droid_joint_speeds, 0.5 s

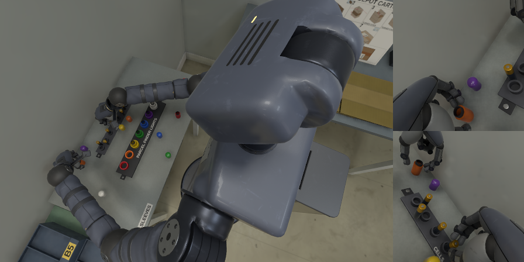R joints 36 5 -43 71 22 -58 9, 610 7 914, 1 0 -100, 87 50 1, 11, tips 15 33 124, 24 60 125, 6 58 125, -10 40 66, -21 39 60. L joints 33 26 -33 70 39 -52 -3, 639 228 896, 0 0 -100, -94 34 0, 35, tips 15 -21 124, 24 -72 125, 6 -72 125, -10 -40 66, -22 -39 59. Torso joints 855. Base. Camera 96 153 1777, 14 -31 -94, -90 -44 0

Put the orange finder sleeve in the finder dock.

[0.01, 0.02, 0.01, 0.08, 0.00, -0.08, 0.02, 1.00, 0.002, 0.016, -0.005, -0.001, -0.008, -0.001, 0.000, -0.007, -0.003, 0.000, 0.000, -0.004, -0.001, 0.002, -0.004, 0.00, 0.00, 0.00, 0.00, 0.00, 0.00, 0.00, 0.63, 0.000, 0.000, 0.000, 0.000, 0.000, 0.000, 0.000, 0.000, 0.000, 0.000, 0.000, 0.000, 0.000, 0.000, 0.000, 0.000, 0.000, 0.000, 0.000]
